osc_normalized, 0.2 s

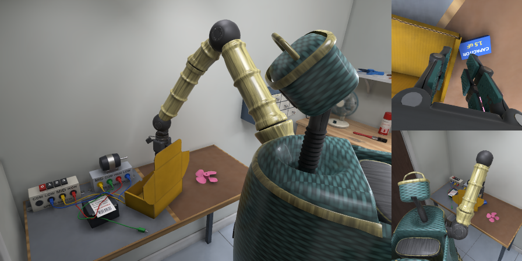R 643 -415 116, 1 0 -100, -22 -98 0, 30. Base. Camera 142 582 820, 29 -86 -42, -94 -33 3

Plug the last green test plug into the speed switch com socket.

[0.007, 0.010, -0.039, 0.001, -0.001, 0.014, 0.46, 0.000, 0.000, 0.000]
